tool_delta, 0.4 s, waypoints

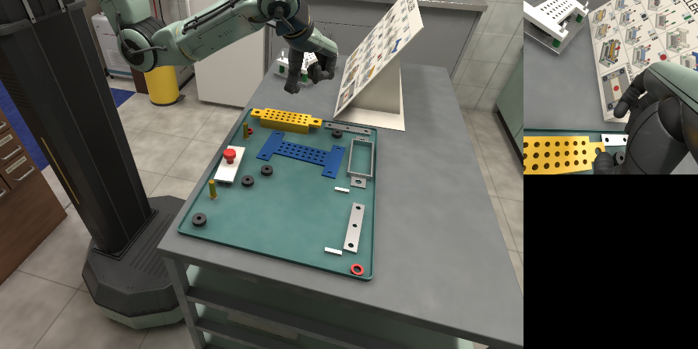R 113 367 714, 1 100 1, 74 -1 68, 33, tips 21 21 132, 21 92 133, 7 53 89, -13 49 79. Camera 1370, 1 68 74, 100 -1 0

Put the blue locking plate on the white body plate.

R432416531501501449501t500500500i500500500m500500500r500500499
